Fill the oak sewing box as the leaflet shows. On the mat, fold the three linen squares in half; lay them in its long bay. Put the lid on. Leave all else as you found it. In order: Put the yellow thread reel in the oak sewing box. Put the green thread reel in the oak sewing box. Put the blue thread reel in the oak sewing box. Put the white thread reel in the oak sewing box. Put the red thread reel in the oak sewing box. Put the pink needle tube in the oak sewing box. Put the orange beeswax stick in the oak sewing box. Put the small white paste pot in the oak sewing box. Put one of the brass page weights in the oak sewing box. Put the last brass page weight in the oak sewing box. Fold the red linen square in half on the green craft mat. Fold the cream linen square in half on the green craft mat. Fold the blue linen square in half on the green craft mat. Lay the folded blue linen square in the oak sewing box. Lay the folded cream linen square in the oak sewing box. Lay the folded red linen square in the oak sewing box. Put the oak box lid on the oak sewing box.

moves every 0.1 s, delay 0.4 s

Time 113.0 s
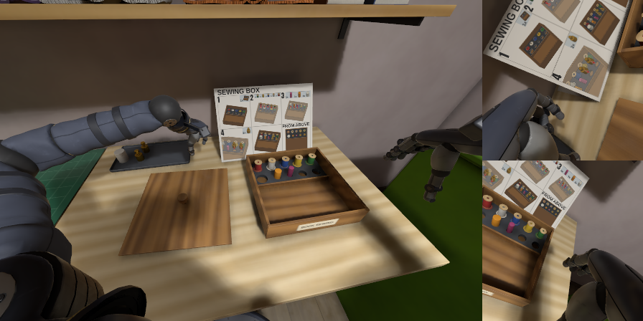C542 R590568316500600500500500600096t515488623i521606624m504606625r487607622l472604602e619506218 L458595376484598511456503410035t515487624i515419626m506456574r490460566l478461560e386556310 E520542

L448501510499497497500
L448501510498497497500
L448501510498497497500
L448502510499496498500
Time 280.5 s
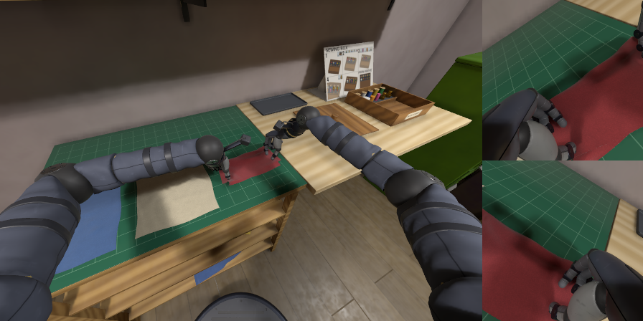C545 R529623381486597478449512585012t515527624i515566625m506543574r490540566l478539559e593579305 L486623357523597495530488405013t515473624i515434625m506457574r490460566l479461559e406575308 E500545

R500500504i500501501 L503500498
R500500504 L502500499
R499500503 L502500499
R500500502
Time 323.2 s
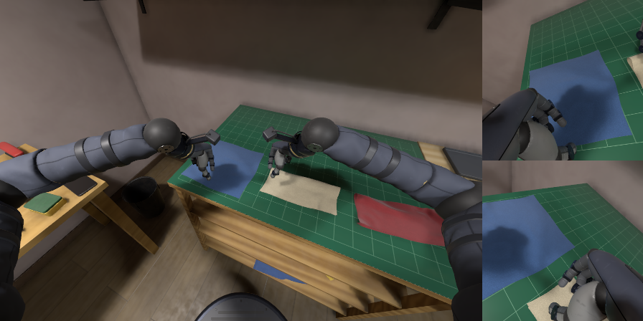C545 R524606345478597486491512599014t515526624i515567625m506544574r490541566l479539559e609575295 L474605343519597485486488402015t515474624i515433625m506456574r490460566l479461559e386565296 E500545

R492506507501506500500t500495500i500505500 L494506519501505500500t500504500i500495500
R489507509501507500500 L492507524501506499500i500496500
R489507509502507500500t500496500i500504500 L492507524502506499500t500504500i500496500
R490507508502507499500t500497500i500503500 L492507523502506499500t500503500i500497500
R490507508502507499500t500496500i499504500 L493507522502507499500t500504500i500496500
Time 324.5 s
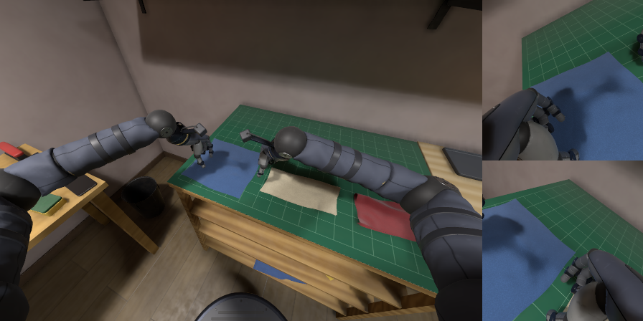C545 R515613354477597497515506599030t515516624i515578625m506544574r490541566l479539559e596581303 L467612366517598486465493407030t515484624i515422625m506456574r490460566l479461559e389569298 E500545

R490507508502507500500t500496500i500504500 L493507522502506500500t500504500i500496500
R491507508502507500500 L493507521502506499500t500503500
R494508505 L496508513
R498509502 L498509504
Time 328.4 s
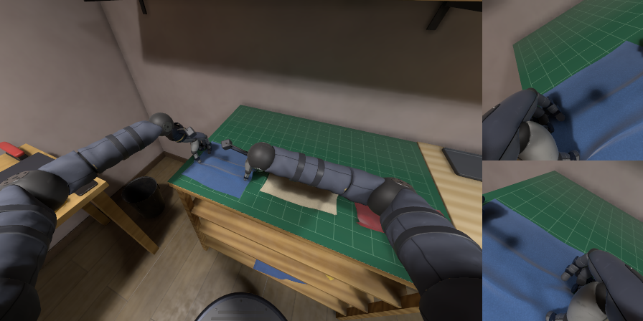C545 R506624359478597506533502594032t515515625i515580625m506544574r490540566l479539560e585587307 L461623382517598488450498413031t515485625i515421625m506456575r490460566l479461560e395574302 E500545

R501493502t500498500i500506500 L500493502t500503500i499493500
R500490500t500496500i501505500 L501489500t500504500i500498500
R500488499i501498500 L500488499i501504500
R500488499i500496500 L500488499i501505500
R497492495 L498491494
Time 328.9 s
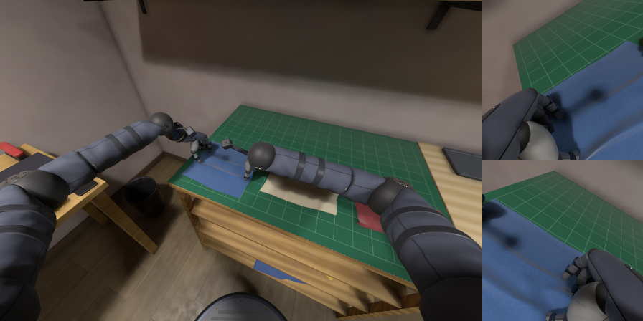C545 R507623359478597505533503594034t515515625i514585626m506544574r490540566l479539560e585586306 L461622381517598487450497413036t515485624i514413625m506456575r490460566l479461560e395573301 E500545

R493496487i500498500 L494496486i500502500
R490499481 L491499479e482497486
R489500479 L491500477e481497484
R492503485 L493502483e486498488
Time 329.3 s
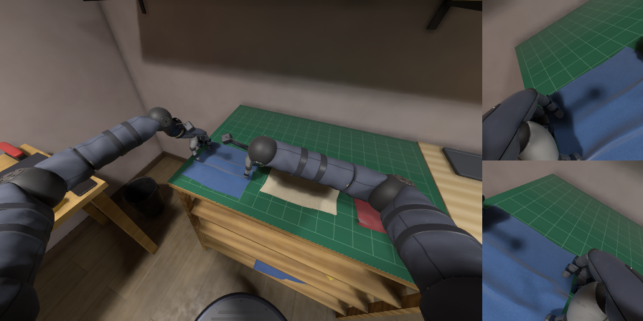C545 R506618359478597505533503594037t515511625i515584626m506544574r490540566l479539560e585584307 L461618381517598487450497413037t515488624i515416625m506456575r490460566l479461560e394572301 E500545

R497507494 L497507492
R500510499e500501499 L500510499
R500510500 L501511501
R500508500 L500509500
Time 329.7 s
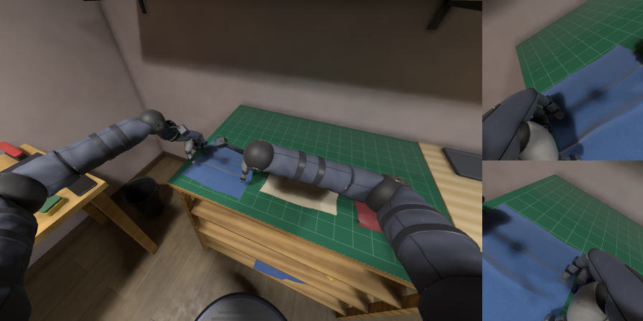C545 R503617352478597505533503594037t515511625i515583626m506544574r490540566l479539560e583585307 L458617374517598488450497413037t515489624i515417625m506456575r490460566l479461560e388571296 E500545

R500506500 L499506499
R500504500 L500504500
R500504500 L500503500
R500504500 L500503500
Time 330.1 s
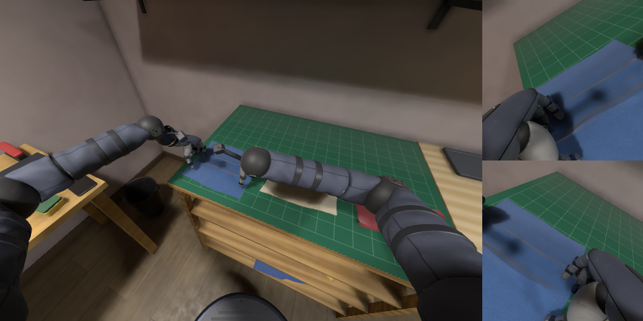C545 R502621350478597505533503594037t515511625i515583626m506544574r490540566l479539560e582587307 L457621372517598487450497413037t515489624i515417625m506456575r490460566l479461560e386572295 E500545

R500503500 L500504500
R500504500
R500504500500500500500i500499499 L500504500500500500500
hold
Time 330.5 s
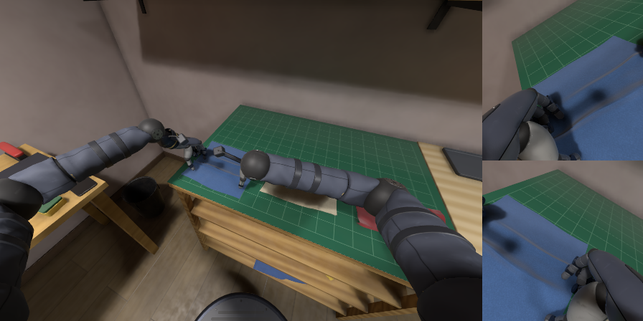C545 R502623350478597505533503594037t515511625i515583626m506544574r490540566l479539560e583588306 L457623372517598487450497413037t515489624i515417625m506456575r490460566l479461560e387573295 E500545

R500503500
Ri500498500 Li500501500
Rt500503500i500496501 Lt500498500i500503500m500500499
Rt501507499i501491500m500500498r500500498l500500498 Lt500493500i500508500m500500497r500500498l500499498
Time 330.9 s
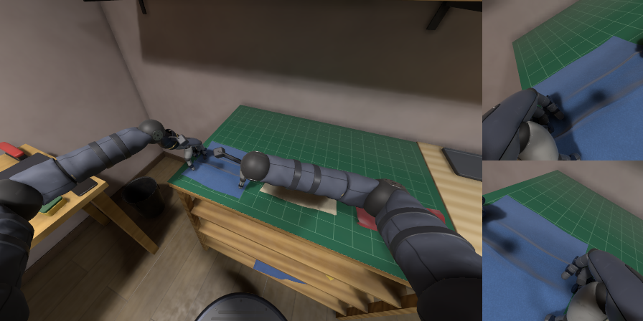C545 R502624351478597506533502594037t515511625i515583625m506544574r490540566l479539560e583588306 L457623372517598488450498413037t515489624i515418625m506456575r490460566l479461560e386573295 E500545

Rt501514499i501485499m500500497r500500497l501500497 Lt501488499i501513499r500500497l501500497
Rt501519497i502479497m500500497r500500497 Lt501485498i502517498m500500497l501499497
Rt500511498i501485498m500500497r500500497l501501497 Lt500490498i501513498m500500497r500500497l501499497
Rt499494501i499504501m500500502r500500502l500500502 Lt499505501i499496501m500500503r500500502l500500502
R500501500499500500500t499488502i498512502m500499503r500500502l500500502 Li498490502r500500502l500501503
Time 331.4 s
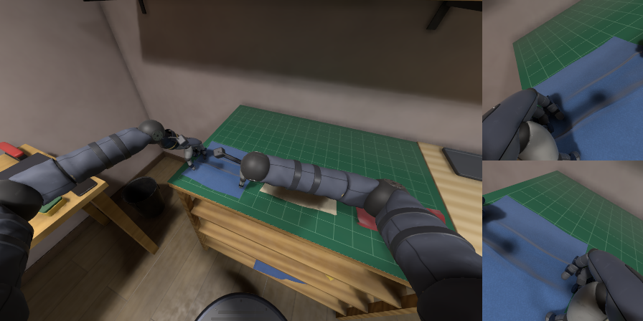C545 R502624351478597506533501594032t515516624i515581625m506544573r490540565l479539559e583588306 L457623372517598489450499413032t515485625i515420625m506456573r490460565l478461559e386573295 E500545

R500501500t499493502i498511502 Lt499506501m500500502
Rt500497500i499510501m500500502r500500502l500500502 L500503500499500501500t500502500i499491501m500500501r500500502
Rt500501500l500500501 Lt500498500i499493501l500500501
Rt500501500
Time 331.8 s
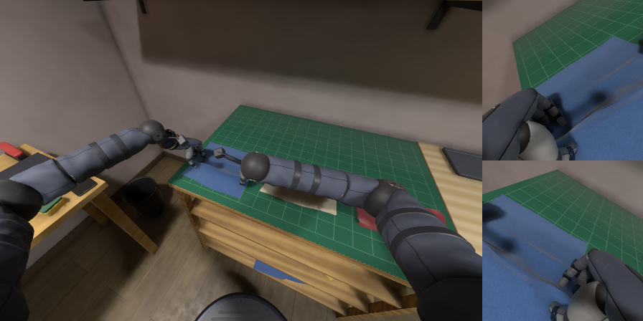C545 R502624351478597506533502594016t515524623i516568624m506544571r490540564l479539557e583588306 L457623372517598488450498413018t515477624i516431624m507456572r490460563l479461557e386573295 E500545

R501503502499500500500 L500503501498500500500i499494501
Rt500503500i499500501 Lt500497500i500501500
Rt501508499i501493500m500500498r500500498l500500499 Lt500492499i500507499m500500497r500500498l500499498
Rt501514498i501487498m500500497r500500497l500500497 Lt500499500i499500500m499500500r499500500l501500500
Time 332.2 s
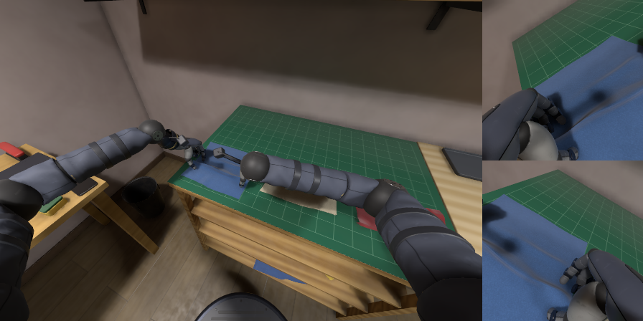C545 R502624351478597505533502594023t515520624i515573625m506543574r490540566l479539560e583588307 L457623372516598488450498413023t515480624i515429625m507456574r490460566l479461559e386573295 E500545

Rt501514497i501487497m500500497l501500497 Lm500500501
Rt499495501i499503500m500500502r500500501l500500501 Lm500500502r500500501l500500501
Rm500500502l500500502 Li500497501
Ri498511502m500500502 Li500497501
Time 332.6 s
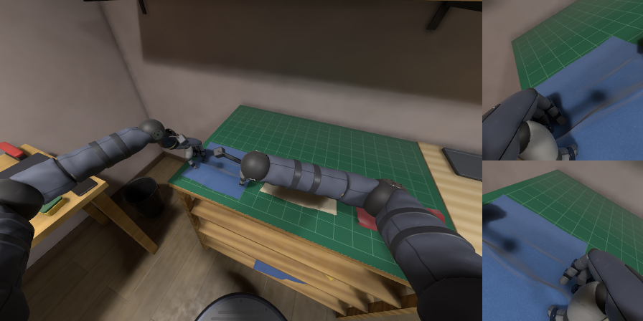C545 R502624351478597505533502594014t516527624i516569625m506543572r490540565l479539558e583588306 L457623372517598487450497413016t515475624i515431625m506456572r490460565l479461559e387573295 E500545

Rt500494501i499510502m500500501l500500501
Rt500495501i499510502 L500504501i499497500
Rt500496500i499510502
Rt500499500i499510502
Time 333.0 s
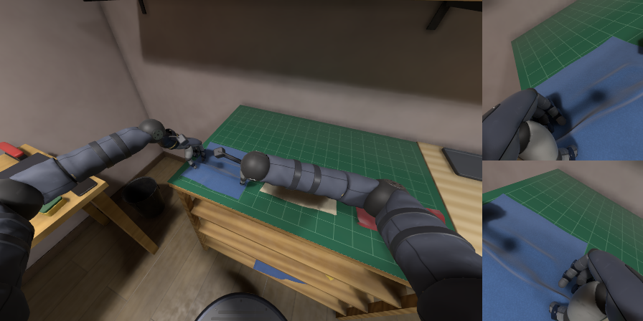C545 R502624351478597505533503594015t515525624i516567624m506543573r490540565l479539559e583588307 L457623372517598487450497413020t515478624i515430625m506456574r490460566l478461560e387573295 E500545

Rt500501499i498510501
Ri498511501
R501500502t500501500 Li499496501
R501496502i499511500
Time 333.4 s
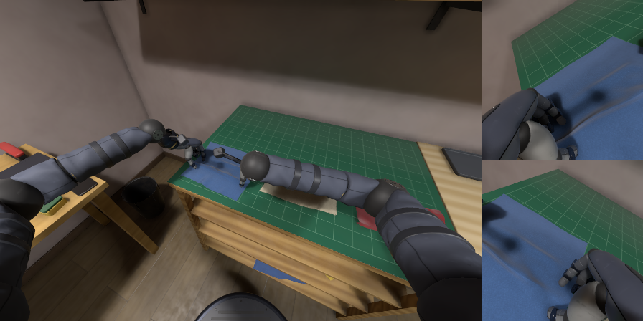C545 R502624351478597505533503594020t515521625i515569625m506543574r490540566l478539559e583588307 L457623372517598487450497413020t515478624i515430625m506456574r490460566l479461560e387573295 E500545

R500495501t500496500i499512499
R499496498501500500500t500498500i501500499
R498499496t500493500i501500500 Li499494501
R498500495501501499500t500495500i501497500
R498500495501501499500t500491500i500503500
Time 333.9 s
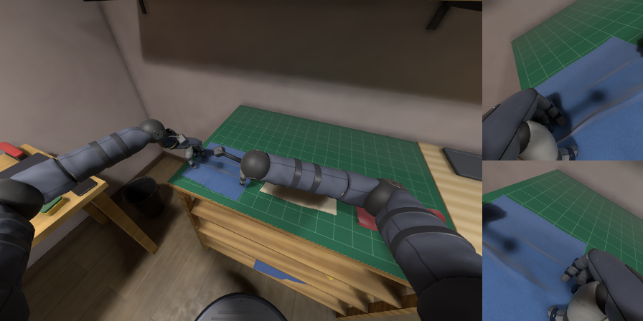C545 R502622350478597505533503594024t515522624i514579626m506543574r490540566l478539559e583588307 L457623372517598487450497413019t515478624i515430625m506456574r490460566l479461560e387573295 E500545

R498500495502500500500t500494500i500503500 Li499494501
R498501497501500500500
R499502499 Li499493501
R499503500
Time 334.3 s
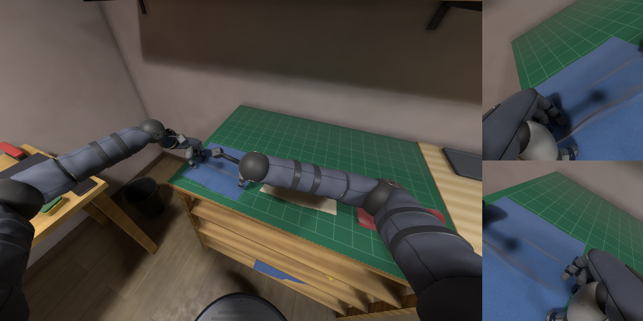C545 R501622348479597507534501594032t515515624i515580625m506543574r490540566l478539559e582588307 L457623372517598487450497413019t515478624i515430625m506456574r490460566l479461560e387573295 E500545

R500504501
R500504501 Li499493501
R500504501 Li499492501
R500503501
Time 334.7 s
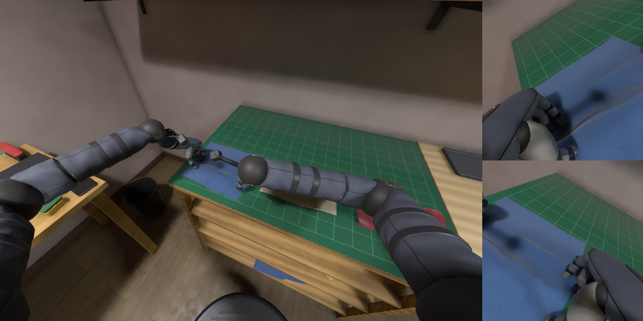C545 R501622347479597508534500594037t515511624i515583625m506543574r490540566l478539559e581589307 L457623372517598487450497413020t515478624i515430625m506456574r490460566l479461560e387573295 E500545

R500503501t500501500i500499500
R500503501
R501503502t500502500
Rt500504500i500497500 Li498492500
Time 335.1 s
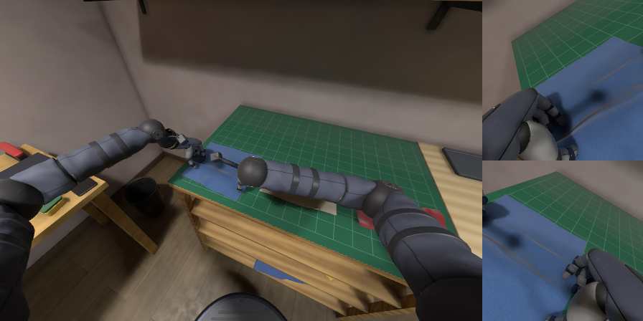C545 R501623347479597508534500594037t515511624i515583625m506543574r490540566l478539559e581589306 L457623372517598487450497413020t515478624i515430625m506456574r490460566l479461560e387573295 E500545

R501503503t501510500i501491500m500500498r500500499l501500499
Rt501518498i501485498m500500497r500500497l501500497 Li498492500
R501503503t501523497i502480497m500500497 Li499492501
R501503504t501522496i502483496m500500497r500500497l501500497
R502502504t500511498i500492499
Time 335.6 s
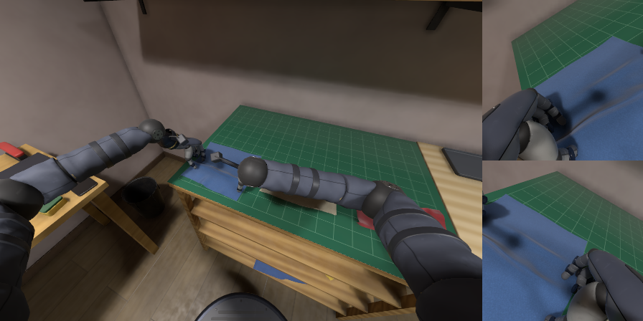C545 R501624348478597508534500594038t515510624i515582625m506543574r490540566l478539559e582589307 L457623372517598487450497413020t515478624i515429625m506456574r490460566l479461560e387573295 E500545

R501501503t500502500i500499501l500500499
R501500503t499494502i499506502m500500502r500500501l500500501
Rt499488503i499512503m500499503r499501503l500500503 Li498491501
R501501503t499491502i498509502m500500504r499501504l500500503
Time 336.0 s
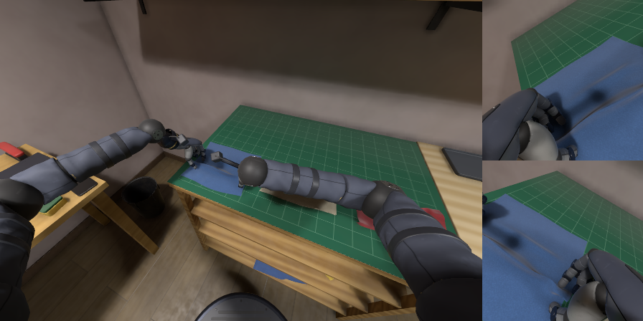C545 R501624349479597507534500594004t516533621i517561622m506543570r491540562l479539556e582589306 L457623372517598487450497413020t515478624i515429625m506456574r490460566l479461560e387573295 E500545

Rt499489502i498509502r500500502l500500503
R501502503t499491501i499507501r500500502
Rt499491501i499508501m500501501e500496502 L500504501
Li499492501
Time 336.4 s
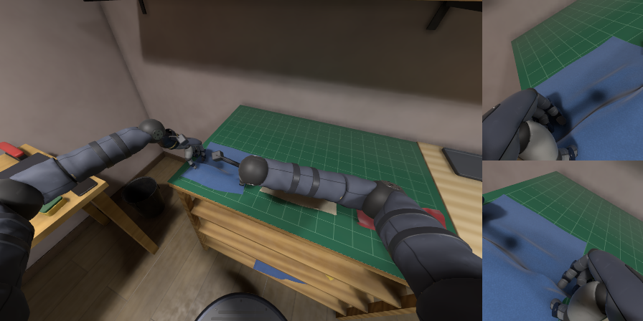C545 R501624349479597508534500594009t516530623i516565624m506543571r490540563l479539557e582589306 L457623372517598487450497413020t515478624i515429625m506456574r490460566l479461560e387573295 E500545

Ri499505500
hold
hold
Ri500501500
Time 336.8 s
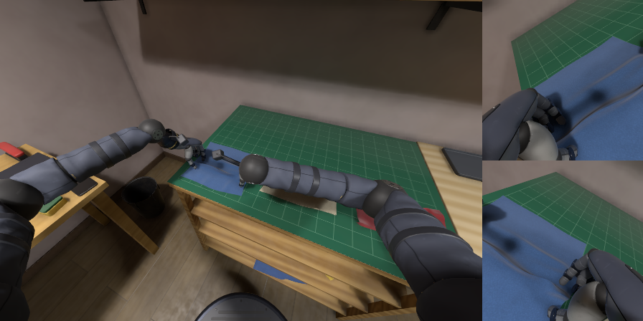C545 R502623350479597508534500594022t515521624i515573626m506543574r490540566l479539560e582588307 L457623372517598487450497413020t515478624i515429625m506456574r490460566l479461560e387573295 E500545

Rt500504499i501495499m500500499r500500499l500500499
Rt500509499i501490499m500500497r500500497l500500497 L500504500500500500500
R500503500499500500500t501511498i502488498l501500497 L500504499501500500500t500499500i499494501
R501502501498500500500t501517497i502486497m500500497r500500497 L500504499501500500500i500498500
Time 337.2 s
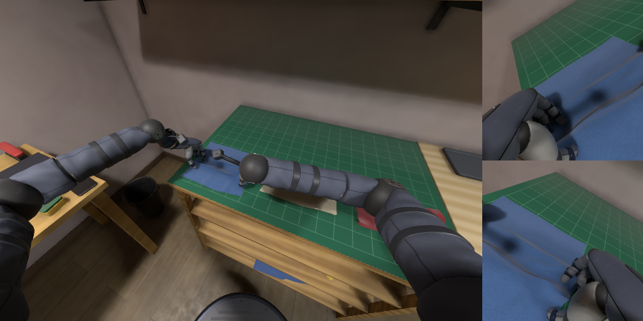C545 R502623350479597508534500594025t515520624i514576626m506544574r490540566l479539560e582588307 L457623372517598487450497413020t515478624i515429625m506456574r490460566l479461560e387573295 E500545

Rt501515497i501488497m500500497r500500497l501501497 Li500499500
Rt500506499i500496499m500500497 Lt500497499i500504499
Rt500497502i499504502m500500497r500500497 Lt501492499i501509499m500500498r500500498l500500498
Rt499489503i498510503m500499504r500500503l500499502 Lt501486497i502515497m500500497r500500497
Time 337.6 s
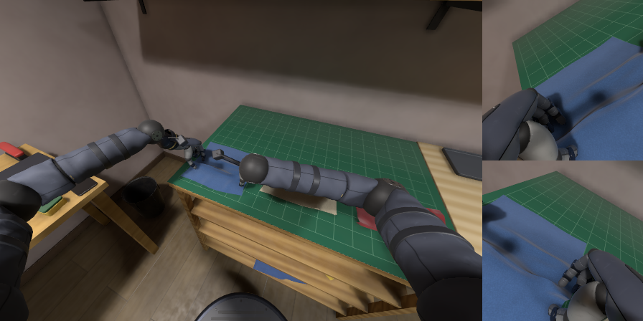C545 R502624350479597506534501594009t516530623i517563624m507544571r490540563l479539557e582588307 L457623372517598489450499413020t515477624i515428626m506456574r490460566l479461560e386573294 E500545

Rt499492502m500500506r500500505l500499505 Lt502482495i503520494m500500497l501500497
Rt499494502i499505502m500500502r500500503l500500503 L500503499t501485496i502518495m500500497r500500497
R500502500i499504501m499501502r500500503l500500503 Li501508498m500500497r500500497l501499497
Rt500502500i500501500r500500501l500500501 Lt500497500i500502501m500500497r500500497
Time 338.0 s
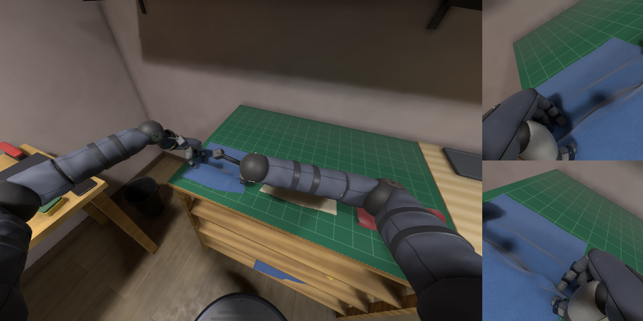C545 R502624350479597506534502594002t516535623i516560623m507544568r490540560l479540555e582588307 L457623372517598489450499413014t516472624i515431625m506456573r490460565l478461559e386573294 E500545

Rt500508498i500496499m499500500r500500499l500500499 Lt500499500i500501500m500500497r500500497l500500498
Rt500512497i501491498m500500497r500500497l501500497 Lt499503502i499497502m500500497r500500497l500500498
Rt501516495i502487496 Lm500500497r500499498
Rm501500497r500500497l501501497 Lt499504502i499496502l500499499
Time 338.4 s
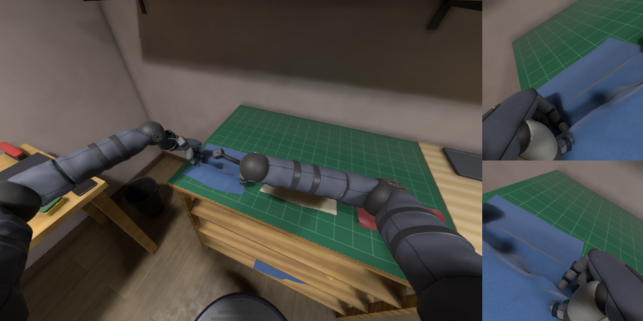C545 R502623350478597506534501594009t515530624i515564625m506544573r490540565l479539559e582588307 L457624371517598488450498413000t516461621i517446622m507456569r490460561l479460555e386573294 E500545

Rt500503499i500497499m500500497r500500497 Lt499502501i499498501m500500501r499498501l500499500
Rt499497501i499503501m500500497l500500498 Ll500500501
Rt499495502i499505502m500500497r500501498l500500498 Lt499502501m500500502r500500502
Rt500496502l500501499 Lt499503501i499497501m500500502r500501502l501501502
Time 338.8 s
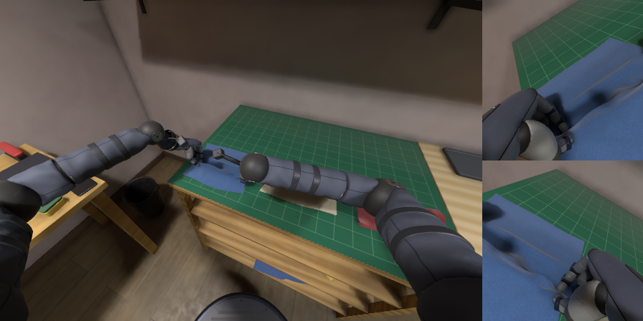C545 R502624350479597506534502594000t516541621i517556623m506544570r490540563l479539557e582588307 L457624371517598488450498413000t516461622i517445623m507456566r490460558l479460553e386573294 E500545

Ri499503501m500501500l500501500 Lm500500503r500501502l501501502
Rm500500501 Lt499504501r500500502l500501502
Rr499501501 Lm500500503r500500502l500500502
Rt500501500i500499500m500500502l500499501 Lt499501500i500500501r500500502l500500502
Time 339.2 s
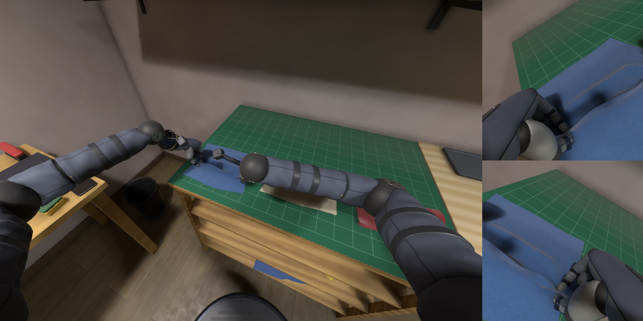C545 R502624350479597506534502594000t515539622i516557623m506544567r491540560l479540554e582588307 L457623371517598488450498413000t516462623i516444624m507456567r490459560l478460554e386573294 E500545

Rt501506498i501494498m500500501 Lt500494498i501506498m499500500r500500501l501500500
Rt501513495i502488496m500500499r500500499l500500499 Lt501487495i502513495m500500497r500499498l500499498
Rt501514494i502487495m500500497r500501497l501501498 Lt502485495i503515494r500500497l501499498
Rt501513495 Lt501485495m500500497r500500497l501499498
Rm500500497r500501497l500501498 Lm500500497r500500497l500499498
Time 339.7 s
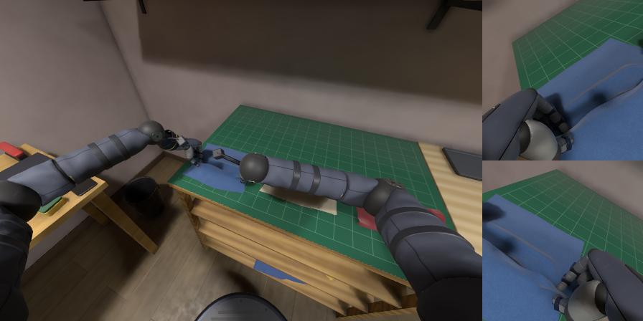C545 R502624350479597506534502594000t515539623i516558624m507544568r490541560l478540555e582588307 L457623372517598488450498413000t516462623i516445624m507456571r490459563l479461557e386573294 E500545

Rm500501498 Lt501485494i502515493m500500497l500500498
Ri502488496m500501498r500501498 Lm500500497r500499497l500500498
Rl500500499 Lm500500497l500499498
Rt501514495 Lt500485494m500499498l500499498
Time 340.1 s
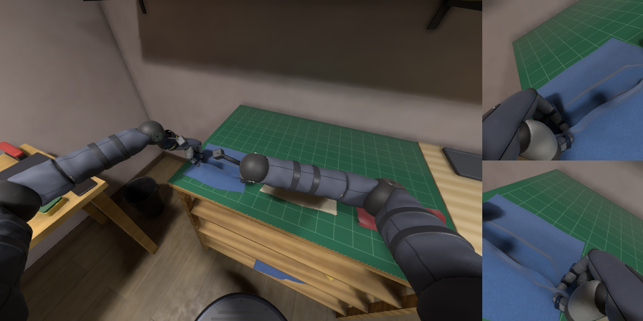C545 R502624350479597506534502594000t516541622i516555623m507544565r490542558l479541552e582588307 L457623372517598488450498413000t517460623i518446624m506456567r490459560l479459554e386573294 E500545

Ri502487495 Lr499499498
hold
R500500500t502515494 L501501500
R500498500 L501499500
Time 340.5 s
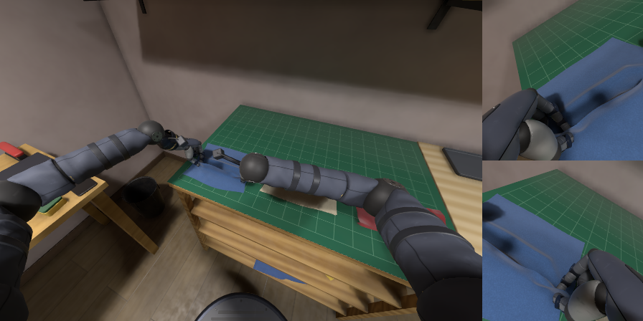C545 R502624350479597506534502594000t515541623i516555624m507545563r490543556l478541551e582588307 L457624372517598488450498413000t517460623i520446624m507455563r490458557l478458551e386573294 E500545

R500496501 L501497500
R500494501500499501500t501511497i502491497m500500499 L501494500t500486495i499514494
R500494500t500505499i500497499l500501500 L500493500t499492498i498508497m500499499r500499500
R500494499500500500500 L500494500t499495498i498505498
R500494499i500495498 L500494500i500506498
R500495500 L500494500
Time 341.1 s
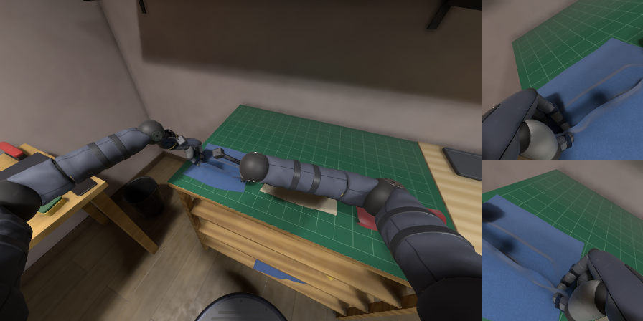C545 R502623350479598506534502594000t515541623i516555624m507545563r490543556l478541551e582587307 L457623371517598488450498413000t517460623i520446624m507455563r489457556l478458551e386573294 E500545

R500495500 L500494500
R500495500i501495499 L500495500t501494499
R500495500 L500495500
R500495500 L500495500
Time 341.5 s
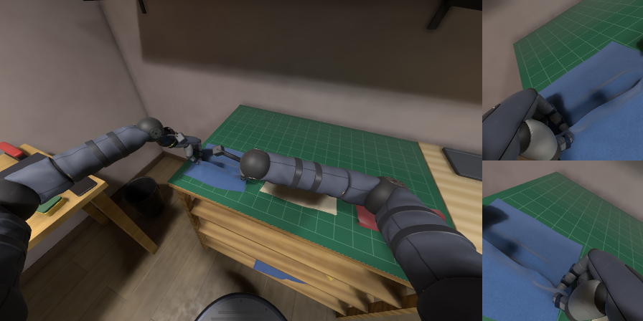C545 R502620350478597506533502594000t515541623i516556624m507545562r490543556l478542551e582586307 L457620371517598488450498413000t515460623i516445624m507454562r490457556l478458551e386572294 E500545

R500495500t501506498 L500495500
Ri501495498 Li501507498
hold
hold
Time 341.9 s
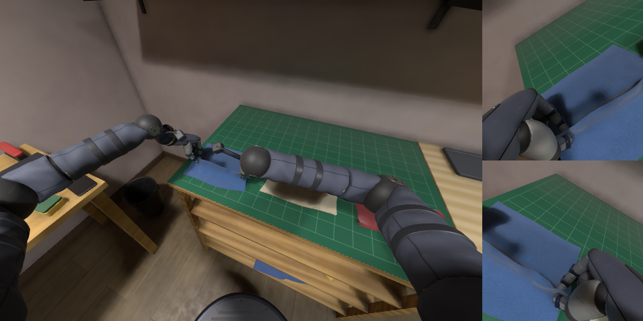C545 R502618350478597506533502594000t515541623i516556624m507545562r490543556l478542551e582586307 L457618371517598488450498413000t515460623i516445625m507454562r490457556l478458551e386571294 E500545

hold
R500494500 L500494499t500493498
R500488499 L500488499
R500484499 L500484499t501493498i501507498
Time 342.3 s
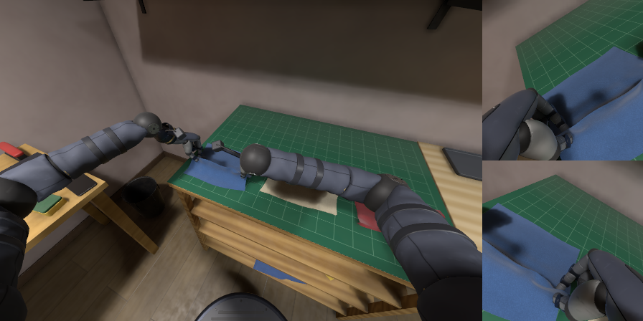C545 R502617350478597506533502594000t515541623i517556624m507545562r490543556l478542551e582585308 L457617371517598488450498413000t515460624i516445625m507454562r490457556l478458551e386571294 E500545

R500485499 L500485499
R500486500 L500485499i502508497
R500486500 L500486499
R500485500 L500485499i501508497
